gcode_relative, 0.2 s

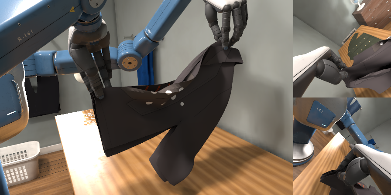R 597 -11 420, 12 17 -98, -69 72 4, 3, tips 17 47 175, 28 69 178, 5 72 179, -17 70 173, -39 121 157. L 933 306 522, 17 12 -98, -68 73 -3, 0, tips 26 -53 177, 36 -77 180, 6 -73 178, -16 -65 171, -39 -72 155. Camera 932 -525 572, -32 90 -29, 94 32 -5

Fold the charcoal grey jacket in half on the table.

T1 G91 G1 X0.0 Y0.0 Z0.0 A0.0 B0.0 C0.0 S0.0
T2 G91 G1 X0.0 Y0.0 Z0.0 A0.0 B0.0 C0.0 S0.0
